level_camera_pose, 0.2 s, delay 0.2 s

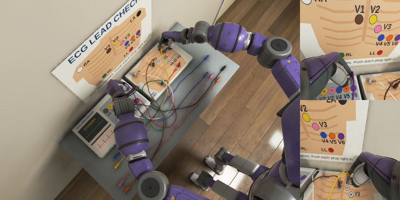R 49 906 529, -42 84 -33, -63 -1 78, 1, tips 12 36 124, 16 58 125, 7 45 63, -10 44 55. L -133 900 348, 28 84 46, 85 1 -52, 1, tips 10 -35 124, 17 -57 125, 7 -45 64, -10 -43 57. Base. Camera 1054, -1 96 29, 100 1 0
R512726382458584467437499578001t500500500i500500500m500500500r500500500 L467725337528584546585501448001t500500500i500500500m500500500r500500500 B500500500

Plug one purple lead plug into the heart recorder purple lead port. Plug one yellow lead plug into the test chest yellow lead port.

R512731382457584466437500578000t503508498i501492497 L467729338528584547585500448000t502493498i501507498m500500499r500501500
